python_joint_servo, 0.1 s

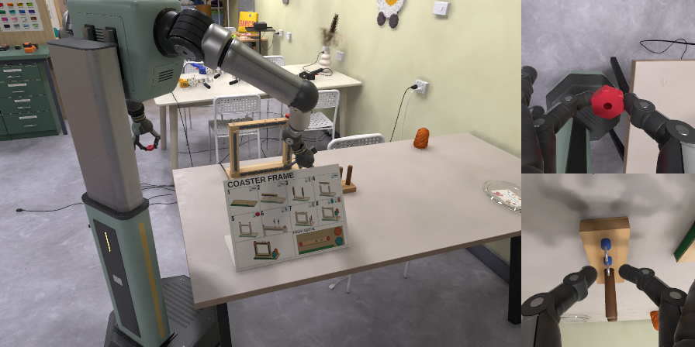R joints 44 52 -84 80 -32 -44 47, 552 -430 838, 39 -31 -87, 63 77 0, 22, tips 0 -21 145, 23 98 133, 0 19 146, -23 98 133. L joints 64 68 -123 124 -27 -44 -101, 303 297 886, 21 -2 -98, 70 -70 16, 25, tips 0 23 144, 23 -78 145, 0 -21 146, -23 -78 145. Torso joints 929. Base. Camera -698 -935 1594, 74 46 -49, 53 -85 1
right.servo_j([0.773, 0.914, -1.467, 1.398, -0.557, -0.775, 0.822])
right.gripper.move(0.022)
right.move_thumb(0.000, -0.021, 0.145)
right.move_index(0.023, 0.098, 0.133)
right.move_middle(0.000, 0.019, 0.146)
right.move_ring(-0.023, 0.098, 0.133)
left.servo_j([1.112, 1.190, -2.154, 2.173, -0.477, -0.775, -1.768])
left.gripper.move(0.025)
left.move_thumb(0.000, 0.023, 0.144)
left.move_index(0.023, -0.078, 0.145)
left.move_middle(0.000, -0.021, 0.146)
left.move_ring(-0.023, -0.078, 0.145)
torso.move(0.929)
base.move(0.000, 0.000, 0.000)

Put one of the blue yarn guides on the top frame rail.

right.servo_j([0.774, 0.914, -1.467, 1.395, -0.555, -0.772, 0.820])
right.move_index(0.023, 0.102, 0.129)
right.move_ring(-0.023, 0.101, 0.130)
left.servo_j([1.112, 1.190, -2.154, 2.172, -0.478, -0.774, -1.768])
left.gripper.move(0.011)
left.move_thumb(0.000, 0.015, 0.142)
left.move_middle(0.000, -0.008, 0.142)
